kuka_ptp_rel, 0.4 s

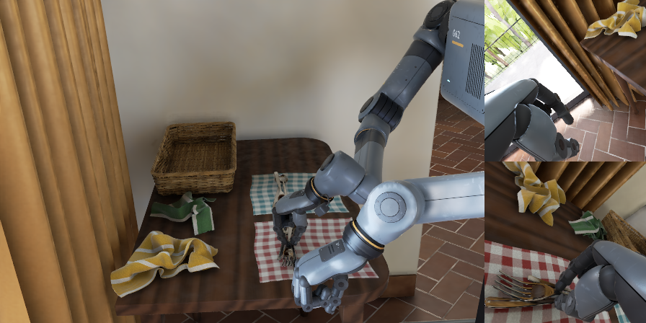R joints 43 -5 -67 66 -1 -98 101, 535 102 31, 0 -8 -100, 85 -52 5, 0, tips 16 37 123, 24 56 125, 6 45 64, -14 42 57. L joints -5 80 -19 113 49 -40 38, 525 422 103, 1 -1 -100, -100 1 -1, 10, tips 17 -28 124, 25 -65 124, 6 -44 75, -13 -40 66. Torso joints 659. Base. Camera 646 1064 648, -1 -92 -40, -100 3 -4

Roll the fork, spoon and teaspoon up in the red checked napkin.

R: GRIP(9.9)
R: SET_thumb({thumb_x 0.8, thumb_y -7.9, thumb_z 0.1})
R: SET_index({index_x 1.1, index_y 8.3, index_z 0.0})
R: SET_middle({middle_x 0.0, middle_y -0.4, middle_z 6.5})
R: SET_ring({ring_x -0.2, ring_y -0.2, ring_z 4.5})
L: GRIP(10.4)
